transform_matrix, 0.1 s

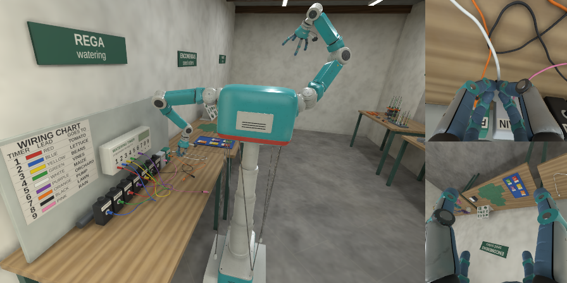R 287 -184 875, 57 28 -77, -26 95 15, 126, tips 0 -73 123, 72 0 123, 0 72 123, -72 0 123. L 104 510 98, -3 23 -97, -58 -80 -17, 7, tips 0 8 121, 7 0 122, 0 -13 124, -14 0 124. Base. Camera -1243 -17 777, 91 19 -36, 23 -97 5
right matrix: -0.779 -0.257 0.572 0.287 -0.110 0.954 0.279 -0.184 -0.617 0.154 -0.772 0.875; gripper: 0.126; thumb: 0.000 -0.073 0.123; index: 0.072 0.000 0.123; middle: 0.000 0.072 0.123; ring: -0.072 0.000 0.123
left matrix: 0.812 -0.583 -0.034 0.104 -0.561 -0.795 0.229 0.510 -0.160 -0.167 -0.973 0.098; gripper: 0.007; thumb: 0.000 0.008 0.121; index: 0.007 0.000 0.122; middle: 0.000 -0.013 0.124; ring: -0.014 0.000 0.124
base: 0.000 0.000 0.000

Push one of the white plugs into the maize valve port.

right matrix: -0.779 -0.257 0.572 0.287 -0.110 0.954 0.279 -0.184 -0.618 0.154 -0.771 0.875
left matrix: 0.756 -0.654 -0.013 0.044 -0.634 -0.738 0.232 0.506 -0.161 -0.167 -0.973 0.103; gripper: 0.000; thumb: 0.000 -0.004 0.113; index: -0.015 0.000 0.107; middle: 0.000 0.015 0.105; ring: 0.015 0.000 0.105
